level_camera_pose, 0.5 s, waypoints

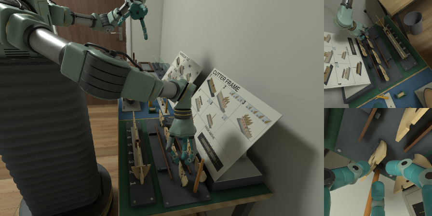R 105 468 445, 8 93 -37, 98 0 21, 24, tips 0 -20 146, 17 10 146, -17 10 147. L -112 94 928, 8 50 -86, -100 3 -8, 142, tips 0 82 147, 71 -41 147, -71 -41 147. Base. Camera 1367, 3 51 86, 100 -7 0
R526617361508593463598500521024t500500500i500500500m500500500 L472524482508550414400503492142t500500500i500500500m500500500 B500500500

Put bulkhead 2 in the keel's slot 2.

R526624361508593463598500521016t500504500i496498500m504498500
